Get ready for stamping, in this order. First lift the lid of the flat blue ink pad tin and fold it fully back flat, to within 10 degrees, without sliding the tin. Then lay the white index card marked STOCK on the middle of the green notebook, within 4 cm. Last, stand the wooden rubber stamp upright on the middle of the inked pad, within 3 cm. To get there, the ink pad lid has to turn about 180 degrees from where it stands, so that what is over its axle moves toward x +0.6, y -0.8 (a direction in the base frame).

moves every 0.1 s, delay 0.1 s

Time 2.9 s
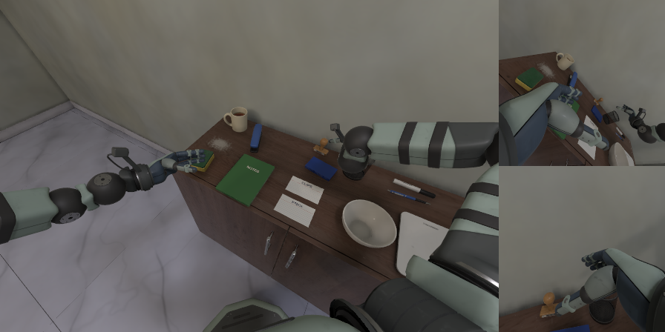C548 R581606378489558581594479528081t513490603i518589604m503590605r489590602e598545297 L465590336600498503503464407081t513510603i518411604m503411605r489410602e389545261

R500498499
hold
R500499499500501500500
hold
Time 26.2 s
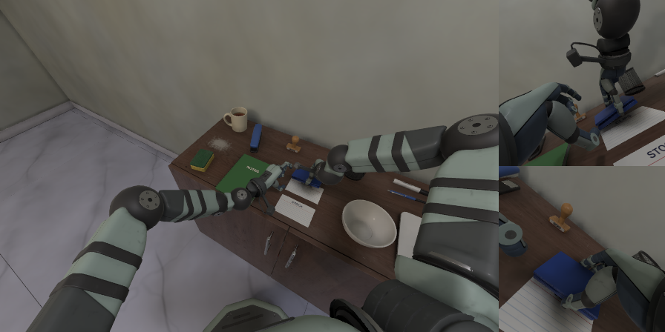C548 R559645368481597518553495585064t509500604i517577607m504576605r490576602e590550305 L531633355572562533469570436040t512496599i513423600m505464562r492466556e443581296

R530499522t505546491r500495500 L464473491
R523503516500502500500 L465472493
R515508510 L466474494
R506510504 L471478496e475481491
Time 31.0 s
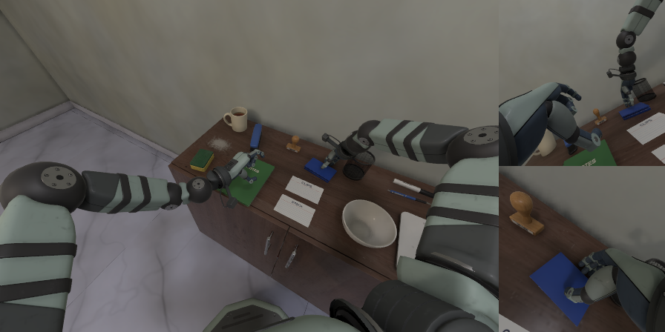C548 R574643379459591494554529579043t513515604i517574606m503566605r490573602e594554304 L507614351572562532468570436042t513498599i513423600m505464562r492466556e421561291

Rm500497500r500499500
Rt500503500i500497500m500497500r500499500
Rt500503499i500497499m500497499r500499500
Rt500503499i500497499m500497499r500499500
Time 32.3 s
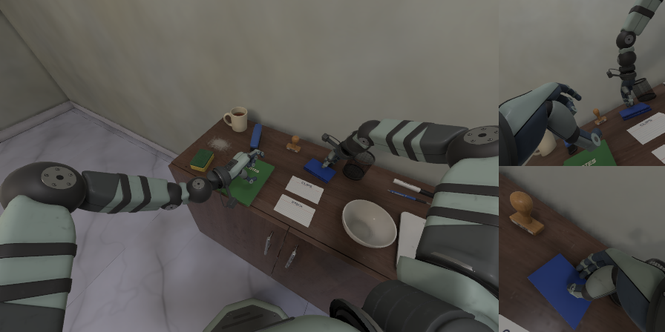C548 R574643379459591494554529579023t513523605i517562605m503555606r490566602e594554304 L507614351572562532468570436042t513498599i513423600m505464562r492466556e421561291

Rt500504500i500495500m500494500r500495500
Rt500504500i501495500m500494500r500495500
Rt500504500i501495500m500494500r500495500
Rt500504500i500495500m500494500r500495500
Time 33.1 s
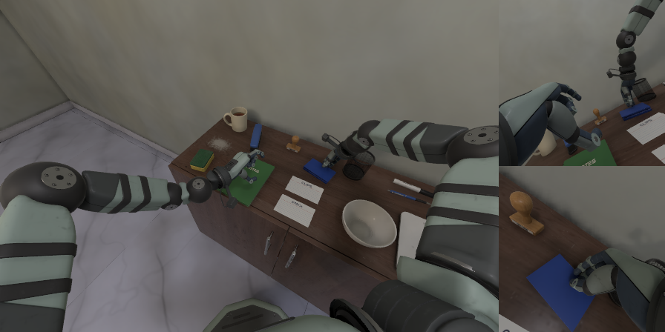C548 R574643379459591494554529579002t513531605i518550606m503542606r490555602e594554304 L507614351572562532468570436042t513498599i513423600m505464562r492466556e421561291

R499497499t500495500i500502500m500509500r500498500
R499496499t500490500i500507500m500512500r500503500
R499495498t500488500i500510500m500513500r500508500
R499495498t500487500i500511500m500512500r500509500
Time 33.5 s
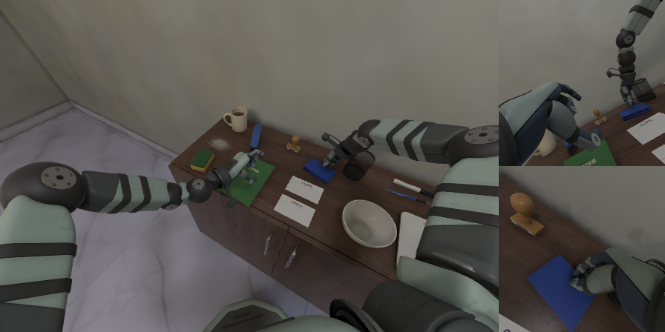C548 R574643380459591494554529579007t513530605i518550606m503549606r490551602e594553304 L507614351572562532468570436042t513498599i513423600m505464562r492466556e421561291

R499496498501501498500t500488500i500512500m500512500r500510500
R498498498501501497500t500488500i500512500m500512500r500511500
R497498497502502496500t500488500i500512500m500512500r500512500
R497499497502502495500t500488500i500511500m500512500r500513500
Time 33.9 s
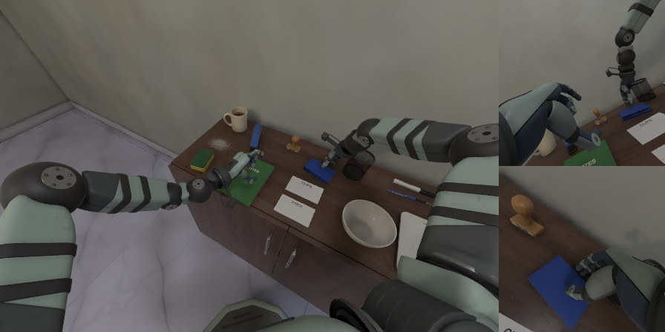C548 R574642379461592495555527579035t513516605i518564606m503564606r490563602e593552304 L507614351572562532468570436042t513498599i513423600m505464562r492466556e421561291

R497499497502502495500t500488500i500511500m500512500r500513500
R497499497502502496500t500488500i500511500m500511500r500512500
R498499497502502496500t500488499i500510500m500511499r500511500
R498499497502502495500t500489498i500509499m500511499r500509500
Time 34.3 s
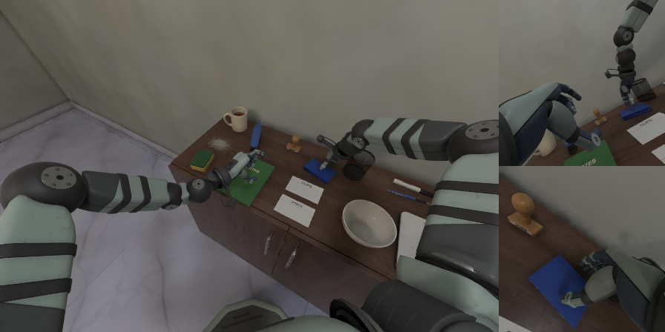C548 R573642379467594499559521578064t513502605i518577606m503578606r490578602e592551304 L507614351572562532468570436042t513498599i513423600m505464562r492466556e421561291

R497499497502502495500i500507499r500508500
R496499497502502495500
R497499497502502496500t500498500
R497499497502502496500
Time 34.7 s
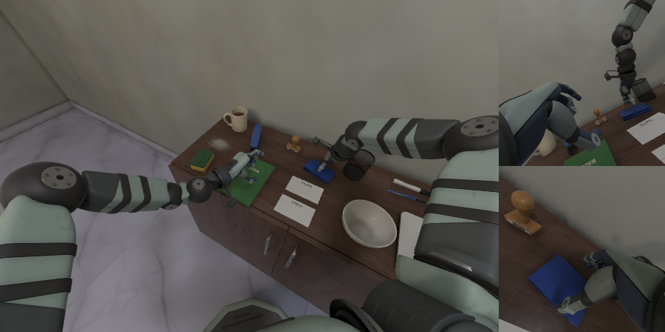C548 R573642378474597503563515576081t513491603i518588605m503588605r490589603e590550305 L507614351572562532468570436042t513498599i513423600m505464562r492466556e421561291

R498499497502502495500
R497500497502502495500
R497500496502502495500
R497499497502502496500
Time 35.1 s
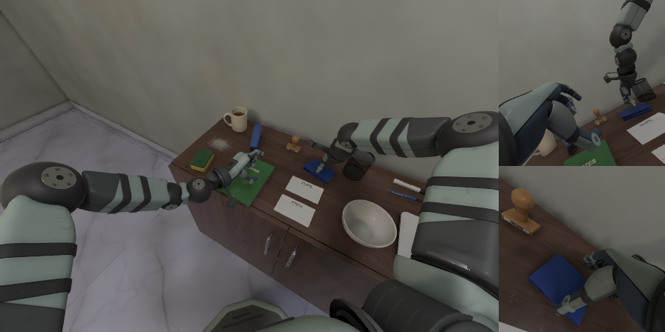C548 R572642377481598506566508575081t513490604i518588605m503589605r490589602e587549307 L507614351572562532468570436042t513498599i513423600m505464562r492466556e421561291

R497499497502503496500
R497499497502502495500
R497499497502502495500
R498499497501502496500
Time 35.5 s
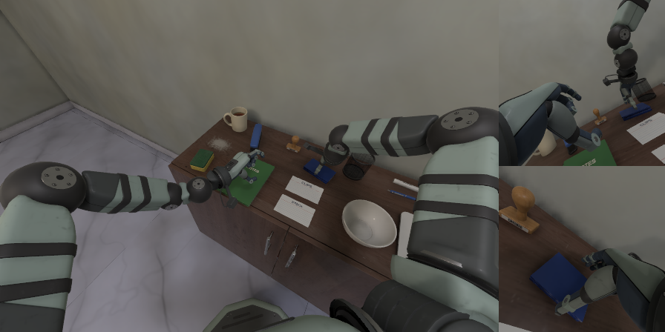C548 R571642377487599510569502573081t513490604i518588605m503589605r490589602e584548309 L507614351572562532468570436042t513498599i513423600m505464562r492466556e421561291

R498502498
R499506498
R500508499
R500507499
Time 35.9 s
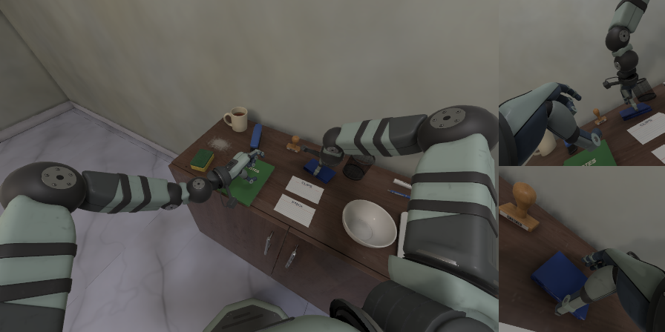C548 R571644376491599511570499572081t513490604i518588605m503589605r490589602e581549310 L507614351572562532468570436042t513498599i513423600m505464562r492466556e422561291

R499506499
R499504499
hold
hold
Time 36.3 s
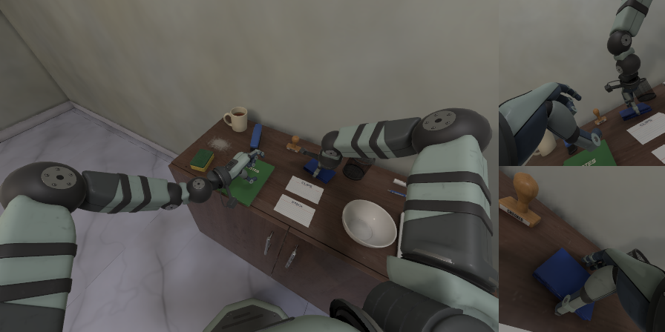C548 R571647376491599511570499571081t513490604i518588605m503589605r490589602e581551311 L507614351572562532468570436042t513498599i513423600m505464562r492466556e422561291

hold
Rt500502501i500498501m500497501r500498500
Rt500505501i500494501m500493501r500495500
Rt500509501i500491501m500490501r500492500
Rt500511501i500490500m500489500r500490500
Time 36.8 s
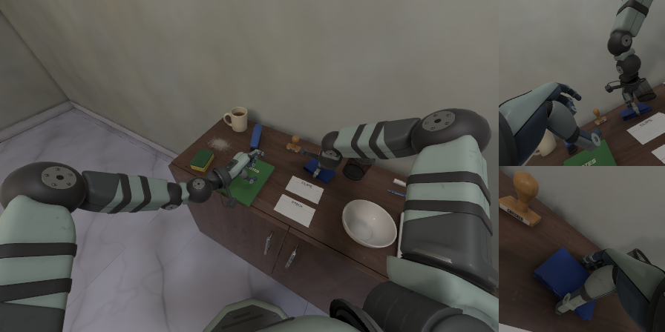C548 R571647376491599511570499572079t513493604i518584606m503584606r490586603e581551311 L507614351572562532468570436042t513498599i513423600m505464562r492466556e422561291

Rt500509500i500497499m500496499r500490500
Rt500495500i500502500m500500499r500496500
Rt500498501i500499501r500501500
Rt499502500i500496501m500498500r500500499
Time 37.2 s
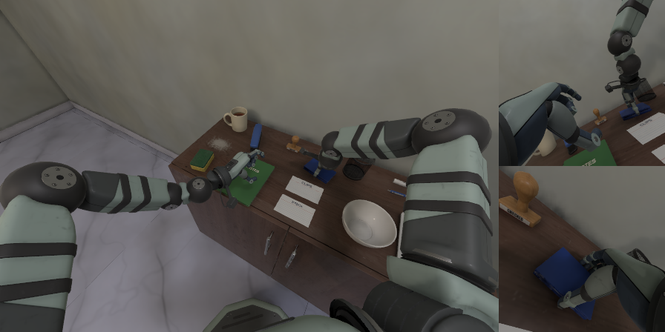C548 R571647376491599511570499572071t513496605i518581605m503579605r490578602e581551311 L507614351572562532468570436042t513498599i513423600m505464562r492466556e422561291

Rt500509502i500492500m500496500r500499500
Rr500499500
Rr500498500
Rt500508501m500497500
Ri499495500
hold
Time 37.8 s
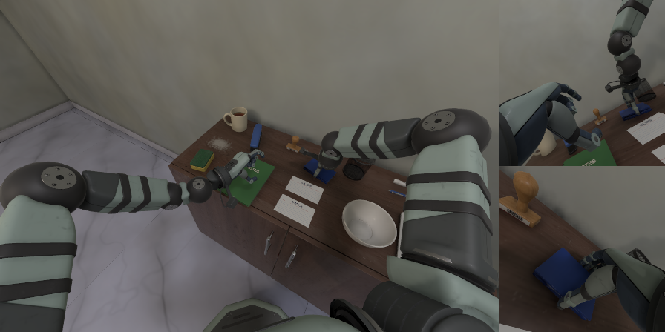C548 R571647376491599511570499571067t512498606i518577605m503577605r490577602e581551311 L507614351572562532468570436042t513498599i513423600m505464562r492466556e422561291

hold
R500499499499500501500t500508501i500494501m500497500r500498500
R500497500496500504500
R501495501494500507500
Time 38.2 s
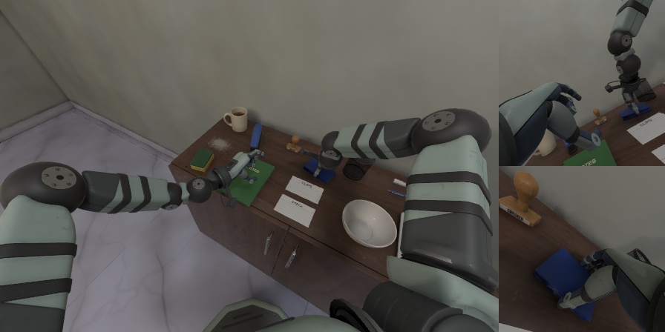C548 R571647376490599510570500572067t513498605i517577605m503577605r490577602e581551311 L507614351572562532468570436042t513498599i513423600m505464562r492466556e422561291

R502495502492500508500
R504495503490501510500
R505495505488501511500
R506495507489500511500
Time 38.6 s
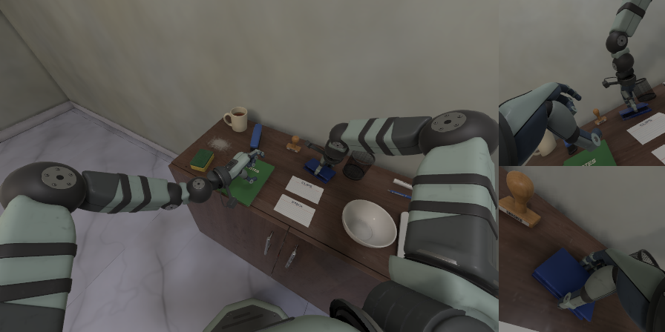C548 R571646377479598498569516570067t513497605i518576606m503576605r490576602e583551310 L507614351572562532468570436042t513498599i513423600m505464562r492466556e421561291

R506496507490500510500
R505497505492500508500
R503497503495500505500
hold
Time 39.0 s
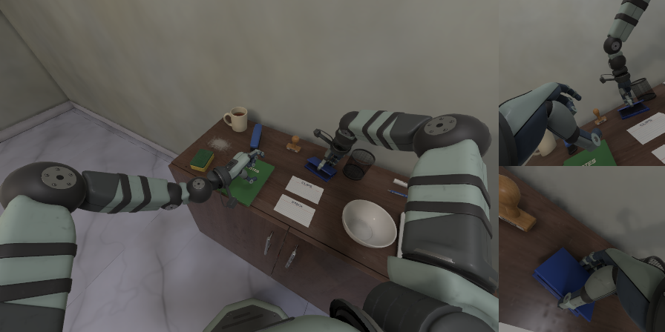C548 R574644380465592484565537566067t513497605i518576606m503576605r490576602e582554311 L507614351572562532468570436042t513498599i513423600m505464562r492466556e421561291

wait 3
Rt500507501i500496500m500498500
Rt500502500i500499500m500499500r500499500
Rt500499500i500501500m500501500r500501500
hold
Rt500499500i500501500m500501500r500502500
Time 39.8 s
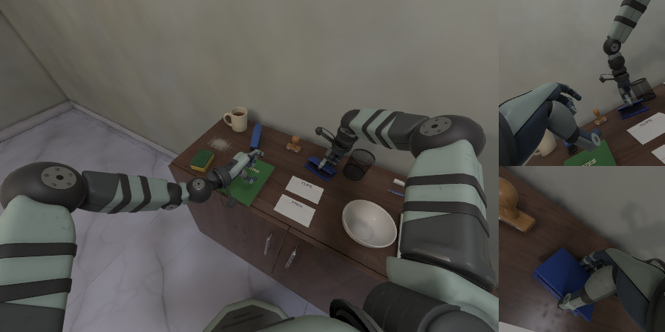C548 R574644380463591482565539565070t513495605i518578606m503577605r490577602e582554312 L507614350572562532468570436042t513498599i513423600m505464562r492466556e421561291

Ri500501500m500502500r500502500
Rt500498499i500503500m500504500r500504500
Rt500496499i500508500m500509500r500508500
Rt500496499m500511500r500509500
Rt500496499i500507499
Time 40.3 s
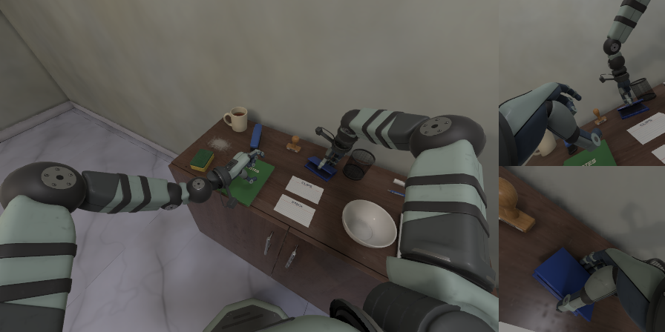C548 R574644380463591482565539565078t513493604i518584606m503583605r489583602e582554312 L507614350572562532468570436042t513498599i513423600m505464562r492466556e421561291

Rr500506500
Ri500503499
R500497499t500501501i500498501m500499500r500497500
R504486501501499499500t500505501i500494501m500495500r500492500
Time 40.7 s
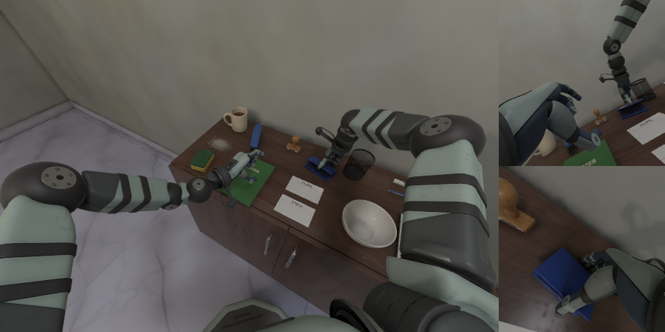C548 R574644380463591482565539565081t512490603i518589604m503589605r489590602e582554312 L507614351572562532468570436042t513498599i513423600m505464562r492466556e421561291

R507475502503498498500t500508501i500490501m500491500r500489500
R502477499508494493500t500511501i500495500m500489500r500495500
R495486494513490487500i500497500m500495500r500495500
R490493492515489484500t500504501m501500500r500497500
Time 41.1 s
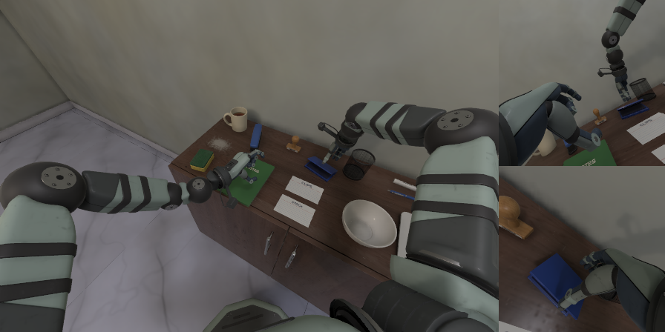C548 R576636381471595488563528572069t512498605i518580606m503579605r489580602e584549309 L507614350572562532468570436042t513498599i513423600m505464562r492466556e421561291

R488496491516489484500t500503501i500494500m500498500e504492494
R488497491516488484500t500492498i500500499m500498500
R488496492516488484500t500496499i500498500
R488496491516488484500t500498499
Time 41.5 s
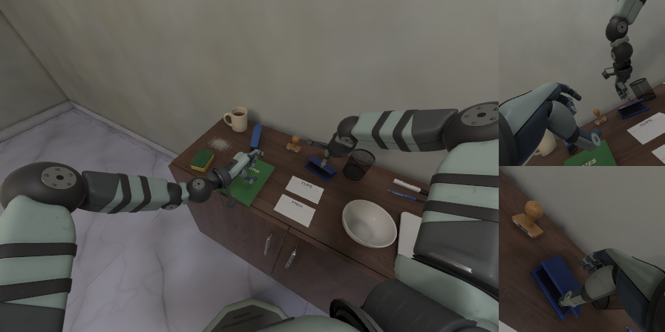C548 R572635378495600508552496585065t512499606i518577605m503577605r489578602e586544305 L507614351572562532468570436042t513498599i513423600m505464562r492466556e421561291

R488497491517488484500t500502499i500499500
R489498491517488484500
R489498491516488484500t500503500
R489498492516488484500t501512501i500493501m500496500
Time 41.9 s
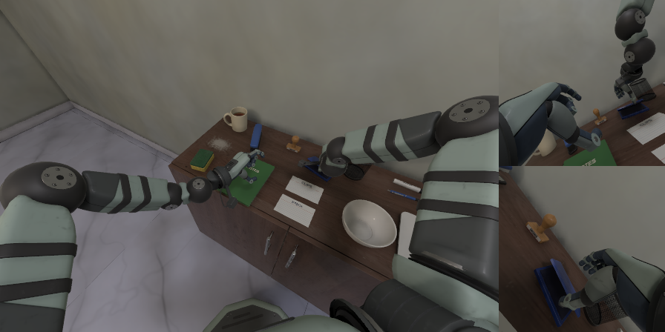C548 R568634375514593533532465588064t512500604i518576605m503577605r489577602e583543307 L507614351572562532468570436042t513498599i513423600m505464562r492466556e422561291

R490498492517488484500t500502500i500501500m500499500
R490499492517489484500i500501500
R491501493515489485500m500502500
R497510498510492489500
